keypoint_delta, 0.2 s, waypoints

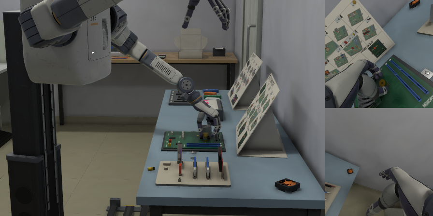R 122 95 1451, 0 100 0, 96 0 -29, 96, tips 15 -12 123, 21 106 124, 4 106 125, -13 107 122, -28 104 102. L 190 582 2033, -1 100 0, -96 -1 27, 31, tips 21 -20 125, 24 -66 125, 6 -66 125, -10 -40 66, -21 -39 60. Base. Camera 1431, 0 23 97, 100 0 0

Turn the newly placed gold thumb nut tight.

R500500502500501500500501500 L489499516509500499497500503t492492498i500500500m500499500r500500500l500500500 B500500500
